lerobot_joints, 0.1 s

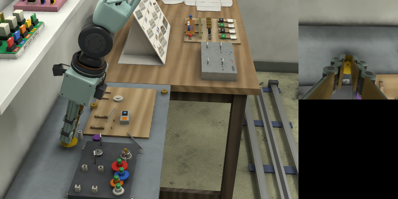R joints 3 38 108 -8 13 12, 878 -50 49, 34 -5 -94, -13 -99 0, 14. Torso joints 28. Base. Camera 542 870 759, 9 -84 -53, -99 -10 0
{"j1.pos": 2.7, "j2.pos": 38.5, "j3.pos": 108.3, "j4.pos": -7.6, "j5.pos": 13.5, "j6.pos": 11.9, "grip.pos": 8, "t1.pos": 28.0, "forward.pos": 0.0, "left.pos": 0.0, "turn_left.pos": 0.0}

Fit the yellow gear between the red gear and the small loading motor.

{"j1.pos": 2.4, "j2.pos": 34.9, "j3.pos": 112.7, "j4.pos": -7.5, "j5.pos": 13.5, "j6.pos": 12.5, "grip.pos": 0, "t1.pos": 28.0, "forward.pos": 0.1, "left.pos": -0.1, "turn_left.pos": 0.0}
